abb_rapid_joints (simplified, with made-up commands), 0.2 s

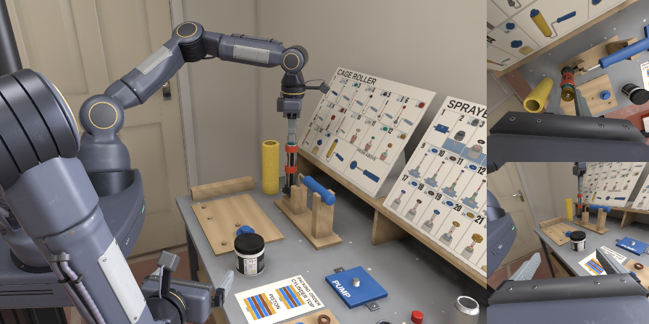R joints 44 43 -4 116 53 69 12, 348 -215 954, 25 93 -26, 97 -26 0, 110. L joints 26 50 45 66 -53 82 -172, 586 276 1040, -1 0 -100, -20 -98 0, 25. Torso joints 590. Base. Camera 441 -776 1424, 0 92 -40, 100 -1 -3
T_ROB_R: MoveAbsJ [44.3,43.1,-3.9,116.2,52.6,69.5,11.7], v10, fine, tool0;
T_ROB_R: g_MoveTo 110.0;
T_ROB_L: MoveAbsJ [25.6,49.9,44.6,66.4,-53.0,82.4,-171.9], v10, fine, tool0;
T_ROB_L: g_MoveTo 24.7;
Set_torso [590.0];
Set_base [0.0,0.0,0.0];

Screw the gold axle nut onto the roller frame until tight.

T_ROB_R: MoveAbsJ [44.3,43.2,-3.9,116.2,52.6,69.5,11.6], v10, fine, tool0;
T_ROB_L: MoveAbsJ [29.2,52.9,53.2,66.6,-59.4,85.5,-172.3], v200, fine, tool0;
T_ROB_L: g_MoveTo 35.7;
Set_base [0.0,0.1,0.0];
